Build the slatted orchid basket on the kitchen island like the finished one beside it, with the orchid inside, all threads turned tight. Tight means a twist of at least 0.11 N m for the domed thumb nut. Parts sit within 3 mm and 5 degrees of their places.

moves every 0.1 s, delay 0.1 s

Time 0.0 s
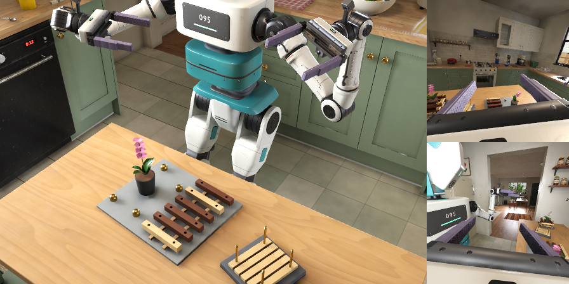C538 R445650578596507473472513405128e389685659 L545634507420507441441475577128e600704560

hold
R500497500 L500497500
R500490500e500491500 L500490500e500490500
R500483500e500482500 L500483500e499483501
R500480501e500479501 L500480500e499480501
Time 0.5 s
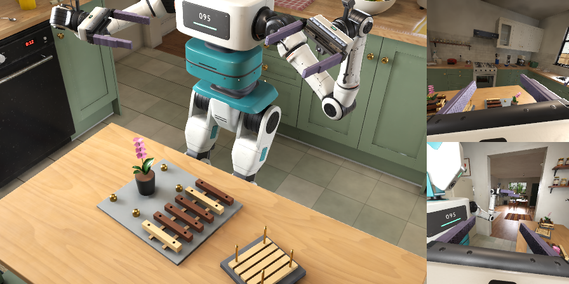C538 R445646578596507473472513405128e389681659 L545630507420507441441475577128e600699560

R500484500e500483501 L500483500e499483501
R500490500e500489501 L500490500e500490500
R500497500
hold
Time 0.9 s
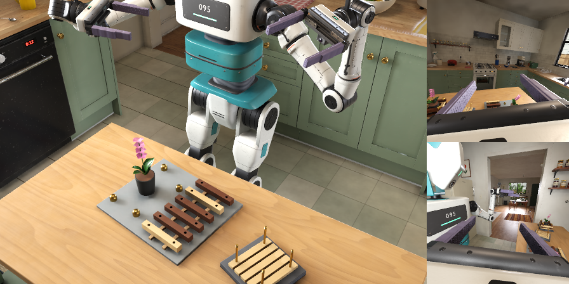C538 R445641578596507473472513405128e389676660 L545625507420507441441475577128e600695560

hold
hold
B500500501
B501500506
B504500516
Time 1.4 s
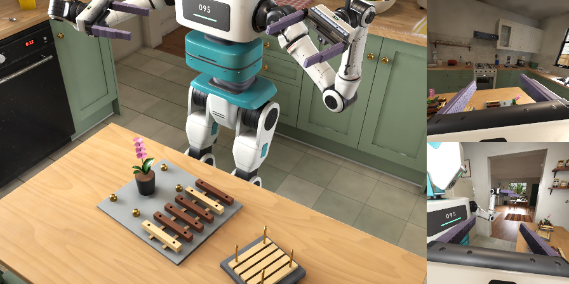C538 R445641577596507474473513405128e389676659 L546625507420507440441475576128e601695560

B507500527
R501501498 B509500537
L501500500 B511501546
B513501555
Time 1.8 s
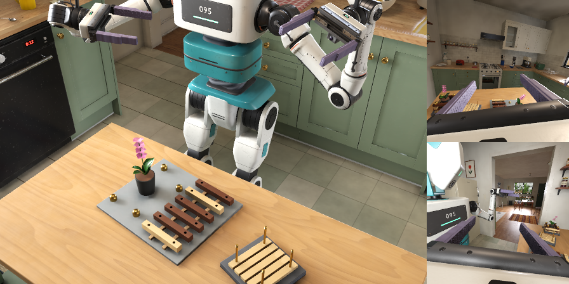C538 R452641567598507484483513402128e387676642 L559625508427507432433475570128e608695567

B515501563
L501501499 B516501569
B518501573
B518501576
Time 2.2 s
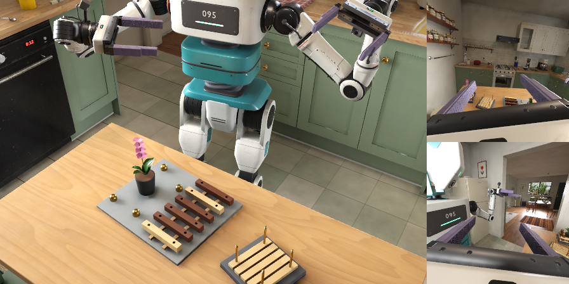C538 R467641550600507504503513401128e388676610 L584625514442507419420475555128e620695581

L500500500 B519501579
B519501580
R501499500 B519501579
B518502576
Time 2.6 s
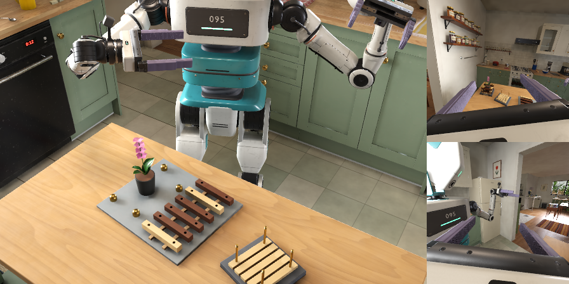C538 R489641534596507528527513405128e398676574 L611625528463507407409475534128e629695601

R500500500500500500500 B517502571
B516501566
B514501560
B512501553
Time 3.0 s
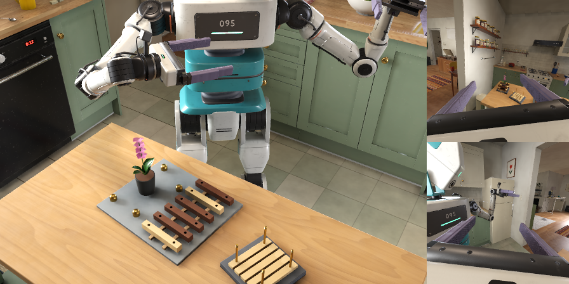C538 R510641525588507547546514412128e413676545 L631625544483507402404475515128e634695620

L500500500 B510500544
B508500534
R498500500 L498499499 B506500523
L499500499 B503500513
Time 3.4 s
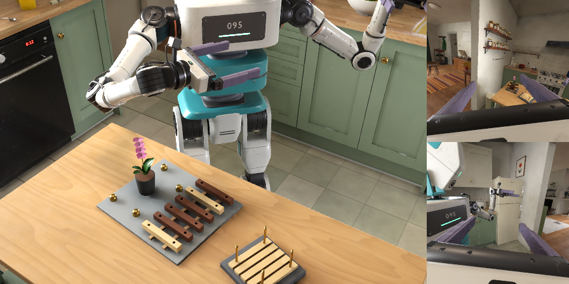C538 R522641522582507557555514418128e423676532 L640625554494507400403475504128e635695630

L499500499 B502500501
B503500486
B506500469
R498500499 L499500498 B510499455
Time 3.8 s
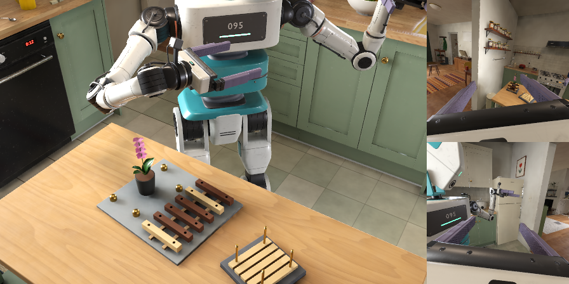C538 R520641522583507555554513417128e422676532 L638625550492507401403475506128e635695628

R498500499 L499500498 B513499443
L499500498 B515499435
R499500499500501500500 B516499431
R500500500 B516499432
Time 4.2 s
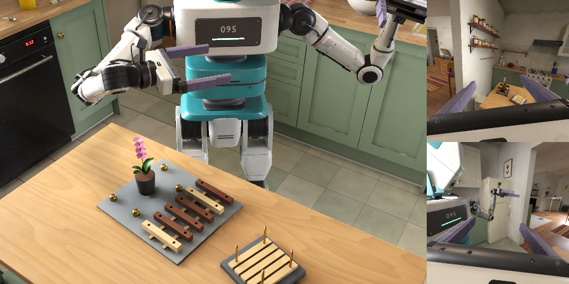C538 R499641515593507536535513407128e404676546 L621625518471507404407475526128e634695594

B514500437
B512500446
B509499459
B506499474
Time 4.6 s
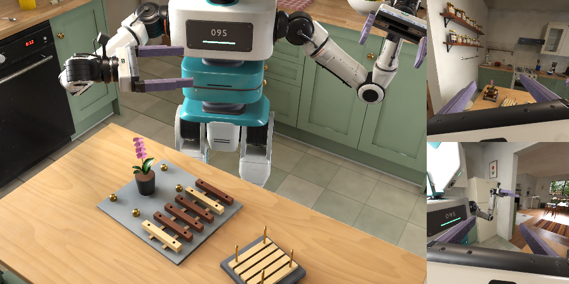C538 R482641512598507520519513403128e394676559 L603625495456507410412475541128e628695568

R501500500500499500500 L501499501
L503500502 B500500498
B500500499
B501500497
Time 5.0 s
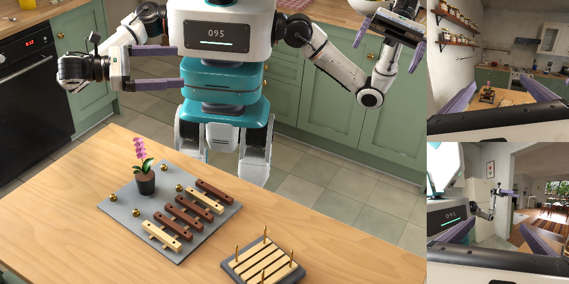C538 R480641513598507518517513402128e393676561 L601625494454507411413475543128e626695565

L498500499 B501500495
R500500500 B502500493
B502500491
B502500490
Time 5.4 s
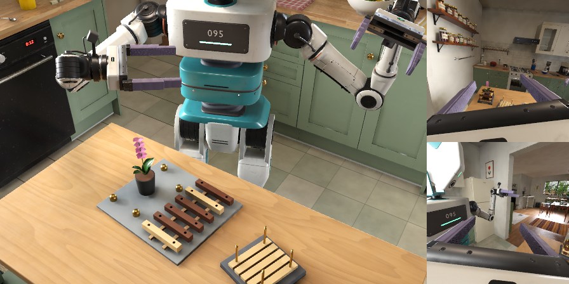C538 R478641513598507517515513402128e392676562 L598625491453507412414475544128e625695562

B502500489
B503500488
B503500487
B503500486
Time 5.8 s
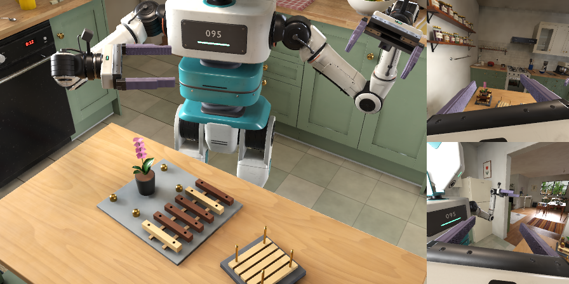C538 R474641513599507513512513402128e390676565 L594625487450507414416475547128e624695558

B504500485
B504500484
B504500483
B504500483
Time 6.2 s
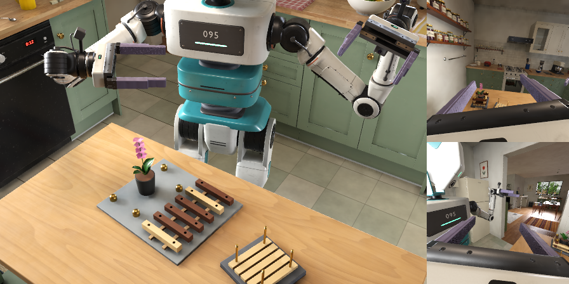C538 R469641513599507508507513401128e387676570 L587625481445507417418475552128e620695550

B504500483
B504500483
B504500482
B504500482
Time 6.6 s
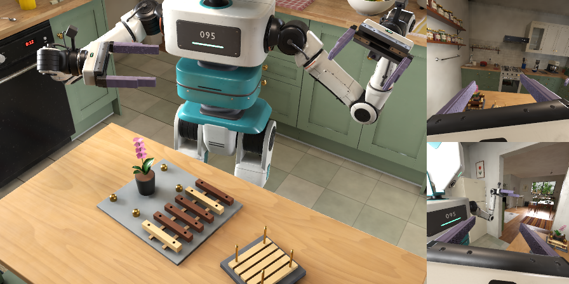C538 R463641513600507503502513401128e385676574 L579625476441507420421475556128e617695542

B503500483
B503500483
B504500483
B504500484
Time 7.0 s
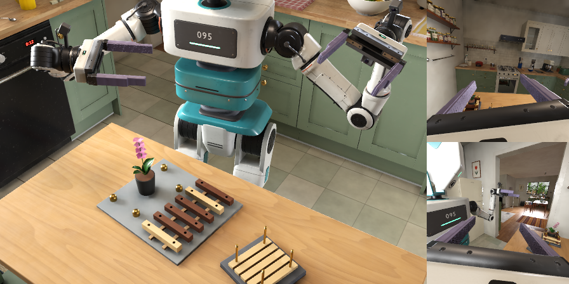C538 R458641515600507498497513401128e383676580 L572625471437507423424475560128e613695535

B504500485
B503500485
B503500486
B503500487
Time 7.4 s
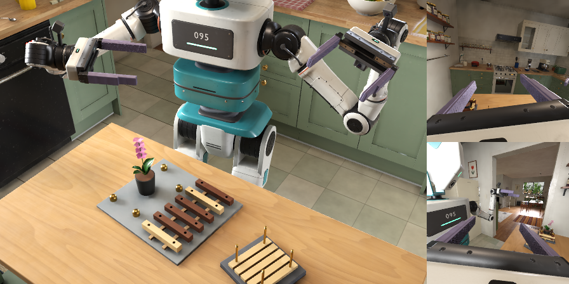C538 R453641515600507493492513401128e382676584 L565625466433507426427475563128e609695529

B503500489
B502500490
B502500491
B502500492
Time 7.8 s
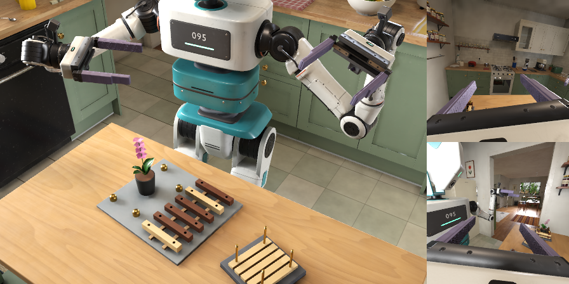C538 R450641516599507490489513402128e381676587 L560625464431507428429475566128e606695525

B501500494
B501500495
hold
B501500498
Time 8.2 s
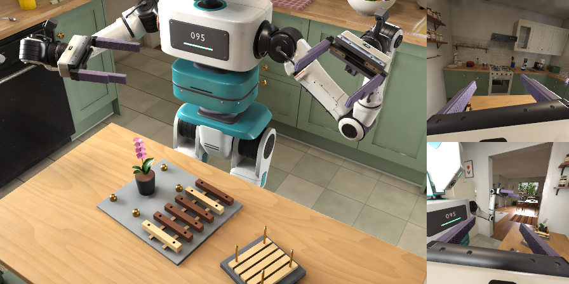C538 R449641517599507488488513402128e380676588 L558625463430507429430475567128e605695523

hold
hold
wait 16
B500500499
B500500489
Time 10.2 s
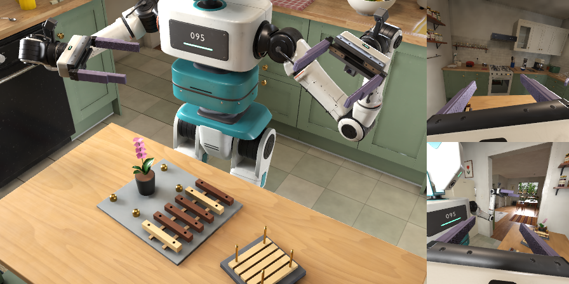C538 R448641517599507488487513402128e380676588 L558625462430507429430475567128e604695523

B500500471
L498500500 B500500456
R498500501 B500500452
B500500460
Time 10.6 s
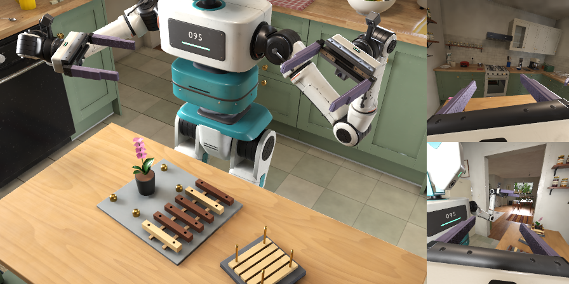C538 R441641522598507479478513403128e379676603 L544625458423507436437475573128e595695512

B500500477
hold
R502500499 L502500500
R501500499
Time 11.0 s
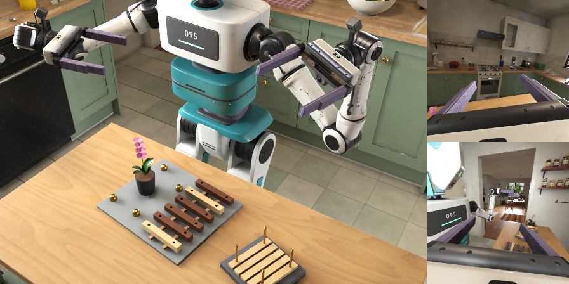C538 R436641527596507473472513405128e380676608 L536625456420507441441475577128e591695509

hold
hold
hold
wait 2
L498501500501501500500
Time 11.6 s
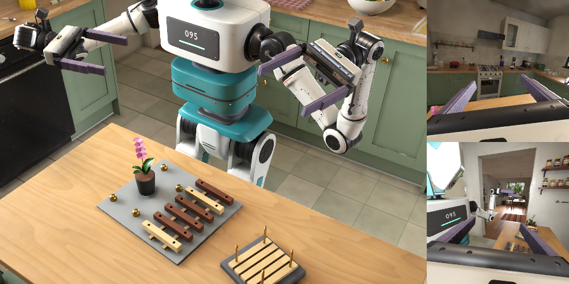C538 R436641526596507473473513405128e380676608 L536625456420507441441475577128e591695509

L495501499503501501500
L492502498504502502500e496500496
L489503498506503503500e493500494
L485504498508504503500e492499492
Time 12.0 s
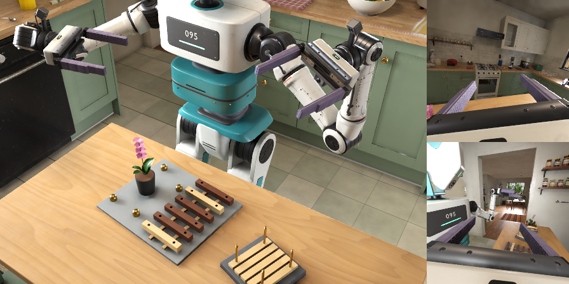C538 R436641526596507473473513405128e380676608 L533626455418508444444468577128e590694507

L481504499509504503500e492498491
L478505499510505503500e491498491
L475506499512506504500e490497490
L473506499514506503500e488496488
